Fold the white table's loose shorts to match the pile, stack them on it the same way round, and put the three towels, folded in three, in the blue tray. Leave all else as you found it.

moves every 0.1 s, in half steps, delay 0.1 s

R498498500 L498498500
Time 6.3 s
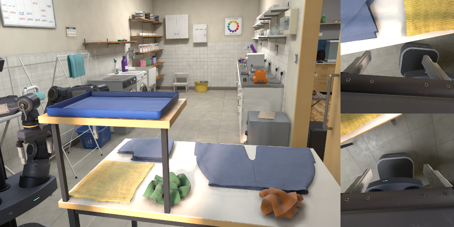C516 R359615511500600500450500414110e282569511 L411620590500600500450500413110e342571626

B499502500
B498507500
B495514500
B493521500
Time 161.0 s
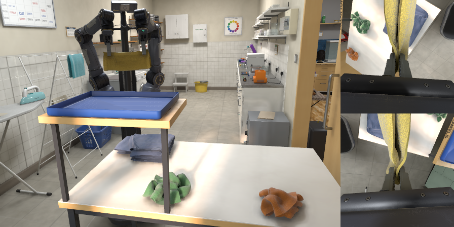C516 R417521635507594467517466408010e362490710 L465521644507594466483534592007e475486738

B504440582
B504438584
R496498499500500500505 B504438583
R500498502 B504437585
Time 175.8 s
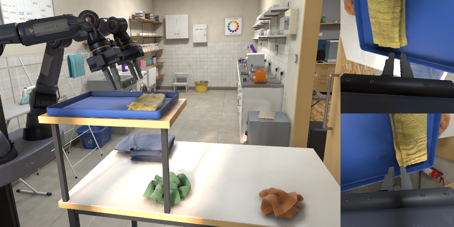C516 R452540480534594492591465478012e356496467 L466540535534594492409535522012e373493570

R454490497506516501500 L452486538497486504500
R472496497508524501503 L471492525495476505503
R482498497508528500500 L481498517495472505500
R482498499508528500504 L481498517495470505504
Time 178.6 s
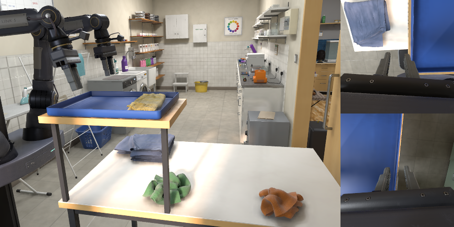C516 R421538474526596493491495400029e329489463 L430539564511599499466503406029e350485590

R488500498506516499500 L486500508497484504500
R492498500502510500500 L491500506500490502500
R496498501500504500500
L498498502500498500500
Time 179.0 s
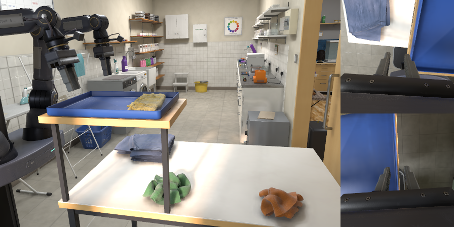C516 R419539473525597494479500402029e327489462 L428539566508600498478500402029e349485592

L498498502
R496498499
hold
B500504500
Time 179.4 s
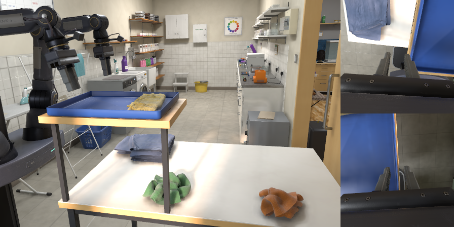C516 R419539473525597494479500402029e327489462 L428539566508600498479500402029e348485592

B499511500
B498519499
B496527499
L497500506 B496534499
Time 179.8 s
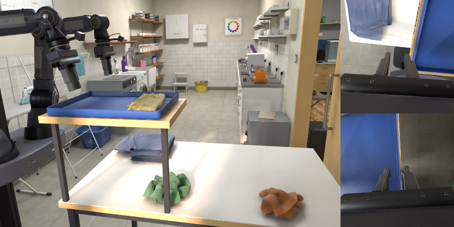C516 R419539477525597494479500402029e328489467 L428539570508600499479501402029e349485596

B495541500
B494547499
B494553499
R498498502 B493559499
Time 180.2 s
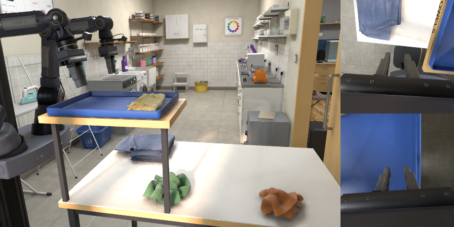C516 R421539494525597494478500402029e329489483 L430539587508600499478500402029e350485613

B493562499
B492566498
B492568498
B492571499
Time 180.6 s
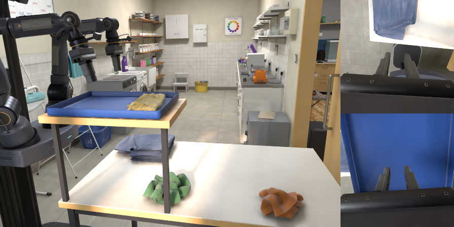C516 R423539520525597494478500402029e331489510 L432539613508600498478500402029e353485639

B492571499
B491573499
B491572498
B492572498
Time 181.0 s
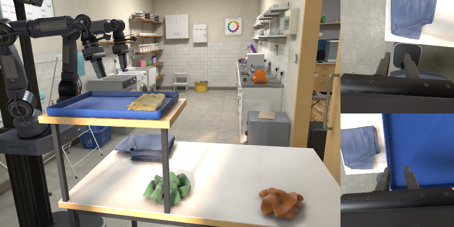C516 R426539550525597494478500403029e334489540 L436539643508600498478500403029e357485670

B492566499
B492565499
B493559499
B494555499
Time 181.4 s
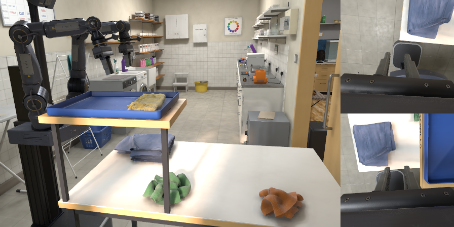C516 R429539579525597494477499403029e337489569 L439539672508600498477500403029e360485699

B494549499
B495542499
B496537499
B497529499
